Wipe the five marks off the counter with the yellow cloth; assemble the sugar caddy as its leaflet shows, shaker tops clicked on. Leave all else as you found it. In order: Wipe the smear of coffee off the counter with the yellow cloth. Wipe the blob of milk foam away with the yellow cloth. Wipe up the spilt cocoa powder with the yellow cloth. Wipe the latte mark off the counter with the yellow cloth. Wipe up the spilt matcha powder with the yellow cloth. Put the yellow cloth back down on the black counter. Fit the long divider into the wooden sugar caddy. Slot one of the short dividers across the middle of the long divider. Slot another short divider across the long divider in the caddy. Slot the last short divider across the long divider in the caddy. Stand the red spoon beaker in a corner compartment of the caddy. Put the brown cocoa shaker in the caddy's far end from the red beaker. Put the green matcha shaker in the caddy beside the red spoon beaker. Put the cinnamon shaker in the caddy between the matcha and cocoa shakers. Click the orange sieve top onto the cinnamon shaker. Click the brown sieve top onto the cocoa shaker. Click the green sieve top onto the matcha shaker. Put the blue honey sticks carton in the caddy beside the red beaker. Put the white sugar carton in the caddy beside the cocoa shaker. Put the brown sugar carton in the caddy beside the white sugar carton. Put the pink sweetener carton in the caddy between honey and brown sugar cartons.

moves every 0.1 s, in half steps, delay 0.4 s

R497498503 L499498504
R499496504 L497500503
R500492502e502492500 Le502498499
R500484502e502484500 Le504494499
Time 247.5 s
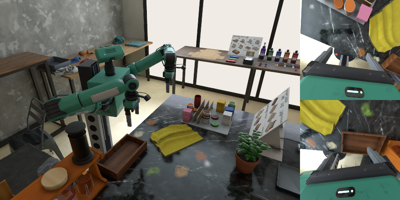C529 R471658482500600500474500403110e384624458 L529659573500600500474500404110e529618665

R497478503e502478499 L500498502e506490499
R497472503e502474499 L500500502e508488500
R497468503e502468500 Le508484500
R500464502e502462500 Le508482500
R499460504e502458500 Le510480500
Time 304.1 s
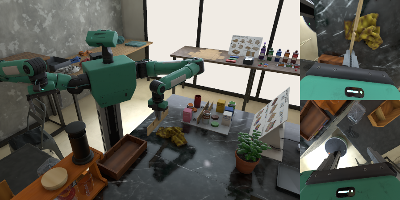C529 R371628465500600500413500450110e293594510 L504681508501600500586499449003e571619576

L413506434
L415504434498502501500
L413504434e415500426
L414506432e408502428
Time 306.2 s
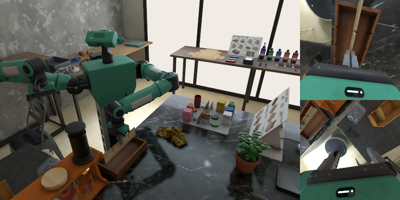C529 R371628465500600500413500450110e293594510 L454689467501600501585500448003e525623526

L507512498
L504514501
L501516504
L499516504
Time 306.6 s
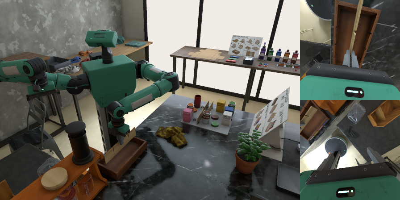C529 R371628465500600500413500450110e293594510 L454690467501600501585500448003e525623526

L500516502
L501514502
L501508502
hold
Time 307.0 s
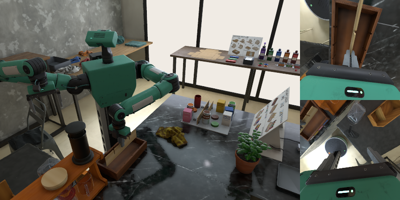C529 R371628465500600500413500450110e293594510 L455693466501600501585500448003e525625526

hold
hold
L501516504
L501532502
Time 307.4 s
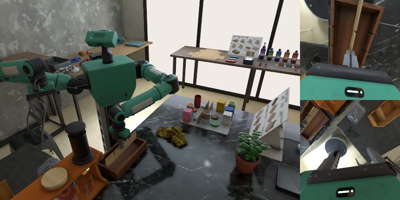C529 R371628464500600500413500450110e293594510 L455695466501600501585500448003e524627525

L503540505
L503534503
L501524502
L501518502
L501510504
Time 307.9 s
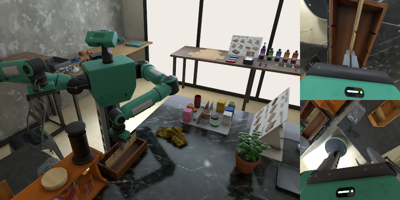C529 R371628465500600500413500450110e293594510 L455700466501600501585500448003e524629525

hold
hold
L500504502502500499512
hold
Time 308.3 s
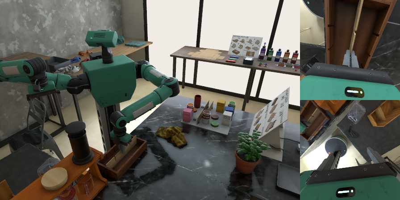C529 R371628465500600500413500450110e293594510 L455704466500600499585500448003e525632525

hold
hold
L503480505
L503454505
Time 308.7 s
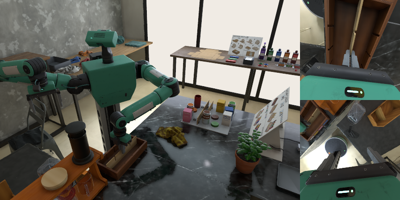C529 R371628465500600500413500450110e293594510 L455705466500600500585500448014e525632525

L515434514
L538430532500500500503
L564446551
L583470566500498500500
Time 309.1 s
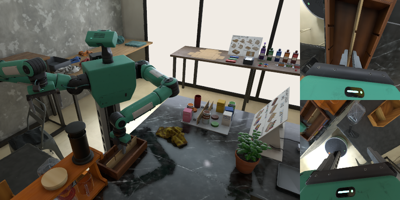C529 R371628464500600500413500450110e293594510 L455703466501600500585500448015e524632525

L590490571
L592496572
L591496574
L591494574e579494581
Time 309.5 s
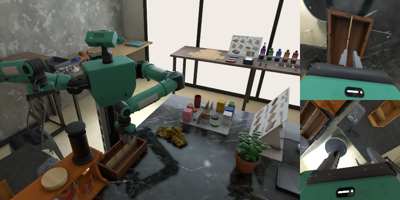C529 R371628465500600500413501450110e293594510 L464691473501600500585499448018e533624530

L594496572e574492586
L594496572
L594496572500498500500
L594496572
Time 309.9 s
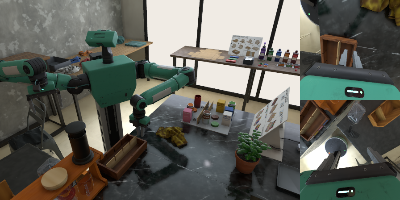C529 R371628465500600500413501450110e293594510 L482690488500600500586500448018e551623545

L592496572
L589496573e544500606
L590494571
L592494572
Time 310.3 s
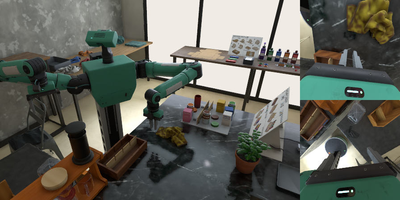C529 R371628465500600500413501450110e293594510 L502690502500600499586499449018e566622564

L592496572
L593496574
L592496572500498500500
L590496571e503512612
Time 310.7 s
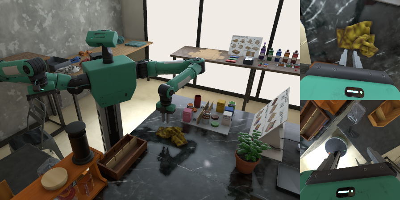C529 R371628465500600500413501450110e293595510 L520689517500600499586499449018e576623587

L592496572
L590494571
L590496571
L590496571
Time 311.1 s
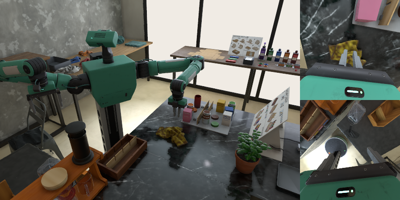C529 R371628465500600500413500450110e293595510 L540688532500600499587500450018e581627612

L592496572
L592496572500498500500
L592496572
L590496571
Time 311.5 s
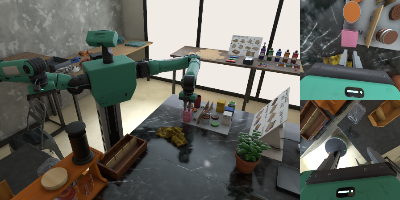C529 R371628465500600500413500450110e293594510 L559688546500600500587500450018e579631635

L590496569
L590496569
L590496571
L590496571500500500500
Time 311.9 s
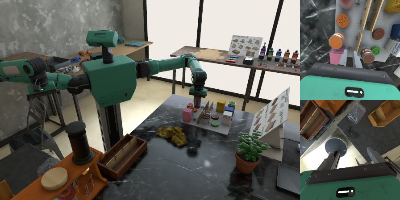C529 R371628465500600500413500450110e293594510 L578687561500600499587500451018e574635652

L579496563
L562496550
L539498532
L517498514
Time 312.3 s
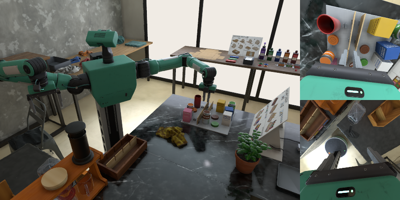C529 R371628465500600500413500450110e293594510 L597687576500600500587500451018e569638663

hold
hold
hold
hold
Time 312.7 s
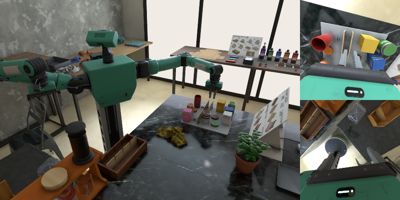C529 R371628465500600500413500450110e293594510 L609686585500600500587500451018e566638667

hold
L496498499
hold
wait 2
L499520506500498500500
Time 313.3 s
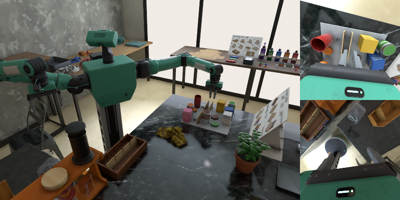C529 R371628465500600500413500450110e293594510 L609686585500600500587500451018e566638667

L502544509
L502564507
L501570502
L500560502
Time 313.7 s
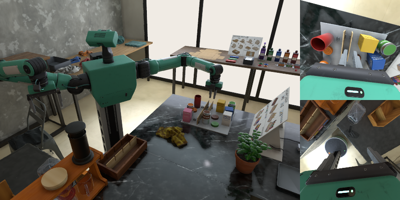C529 R371628465500600500413500450110e293594510 L608686584500600500587500451018e567638667

L500544502
L498522501
hold
hold
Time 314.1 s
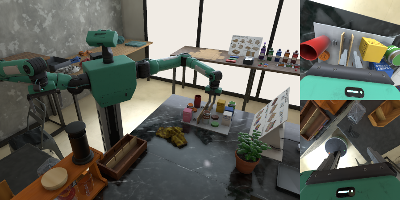C529 R371628465500600500413500450110e293594510 L609700586500600500587500451018e566638667

L500496502500500500482
hold
hold
L498498500
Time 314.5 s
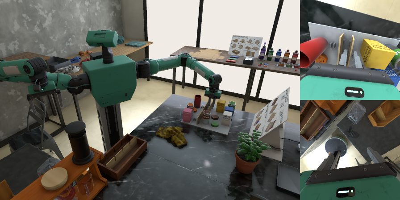C529 R371628465500600500413500450110e293594510 L609704586500600500587500451018e566638667

hold
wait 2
L498470501
L498440501
L492412498
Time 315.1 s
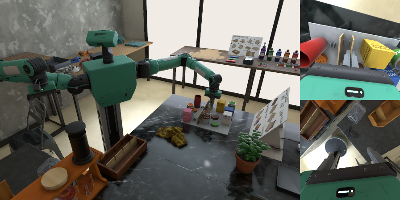C529 R371628465500600500413500450110e293594510 L609704586500600500587500451003e566638667

L480402489500504500500
L453420466500514500500
L427448445500522500500
L415468434500526500500
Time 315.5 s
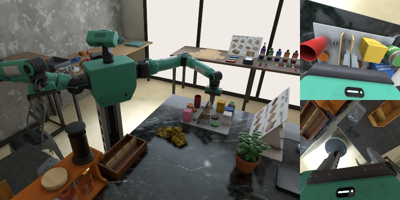C529 R371628465500600500413500450110e293594510 L609697586500600500587500451003e566638668

L412474431500528500500
L410478431500528500500
L408484430500528500500
Re502498499 L408490430500528500500e528484437
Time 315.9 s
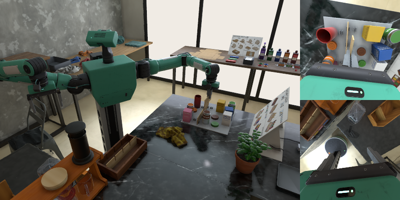C529 R371628465500600500413500450110e293594510 L598682577500600500582500442003e568637665

L410496431500528502500
L412496431500526502500
L410502431500526500500
L408502430500528500500
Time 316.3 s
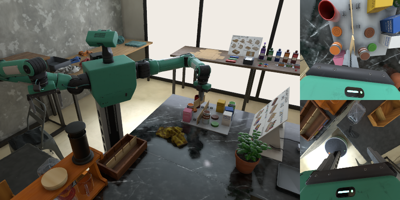C529 R371628465500600500413500450110e293594510 L580679562501600500568500427003e573636655

L410502431500528500500
L410502429500528502500e514482400
L410502431500526500500e508478393
L410500431500526500500
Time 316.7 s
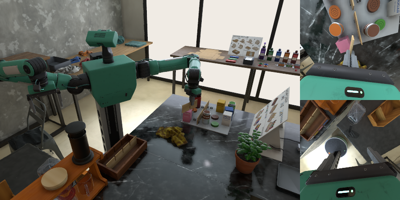C529 R371628465500600500413500450110e293594510 L562679547501600500553500415003e578633640

L410500431498528500500
L410502431498528501500
L410502431500528502500e481488384
L410502431500526500500
